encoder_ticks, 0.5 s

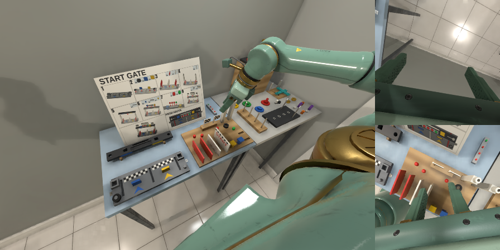R joints 81 97 -72 125 -111 80 -23, 408 -406 183, 31 17 -94, 48 -88 0, 40. L joints 141 58 -128 105 -102 100 -172, 474 338 250, 0 0 -100, 0 100 0, 110. Torso joints 277. Base. Camera 155 -46 530, 54 -39 -74, -58 -81 0
2975,3148,1225,3471,783,2955,1789,40,3651,2713,590,3243,889,3190,87,110,277,0,0,2048

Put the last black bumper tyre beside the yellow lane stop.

2879,3171,1080,3367,804,2645,1865,40,3652,2713,590,3244,889,3190,87,110,277,0,0,2048
